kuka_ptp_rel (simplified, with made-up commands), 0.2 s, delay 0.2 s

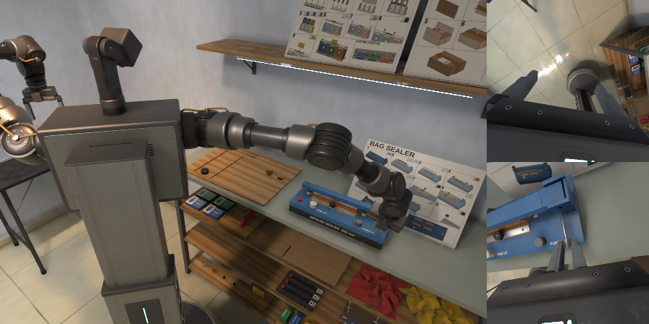R joints 77 134 -133 66 -15 39 95, -112 -823 98, 39 -19 -90, -72 -67 -18, 15. L joints 136 37 -135 93 -75 34 136, 533 381 358, 0 0 -100, 0 -100 0, 110. Torso joints 806. Base. Camera -823 -201 864, 84 -16 -52, -19 -98 -1

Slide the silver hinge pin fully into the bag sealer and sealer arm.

R: PTP_REL {A1 0.05, A2 -0.24, A3 0.08, A4 -0.18, A5 -0.09, A6 0.00, A7 0.10}
R: GRIP(8.7)
